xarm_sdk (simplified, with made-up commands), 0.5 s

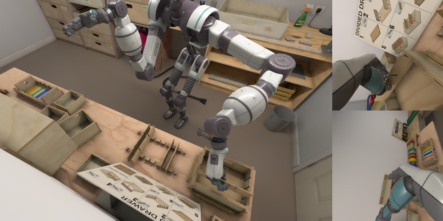R 731 -37 538, 72 69 8, 67 -67 -32, 119, tips 21 -14 152, 30 130 154, 6 130 155. L 654 803 126, -17 56 -81, -95 -31 -1, 0, tips 21 -47 153, 30 -68 154, 6 -68 154. Base. Camera 982 757 849, -46 -44 -77, -71 70 3
right.set_servo_cartesian([731.3, -37.4, 538.2, -76.6, -71.0, -59.0])
right.set_gripper_position(850)
right.move_thumb(21.3, -13.6, 151.9)
right.move_index(29.9, 129.6, 153.6)
right.move_middle(5.8, 130.3, 154.5)
left.set_servo_cartesian([653.5, 802.8, 125.7, -179.0, 36.0, -71.5])
left.set_gripper_position(3)
left.move_thumb(20.7, -46.9, 152.7)
left.move_index(29.6, -67.7, 154.3)
left.move_middle(5.6, -67.9, 154.2)
base.move(0.0, 0.0, 0.0)

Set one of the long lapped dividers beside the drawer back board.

right.set_servo_cartesian([731.4, -37.0, 538.1, -76.6, -71.0, -59.0])
right.move_thumb(21.3, -13.5, 151.9)
left.set_servo_cartesian([653.3, 804.1, 91.7, -178.7, 35.6, -71.3])
left.move_thumb(24.4, -76.2, 139.6)
left.move_index(28.6, -48.7, 145.3)
left.move_middle(6.8, -56.8, 149.2)
base.move(0.1, 0.1, 0.0)
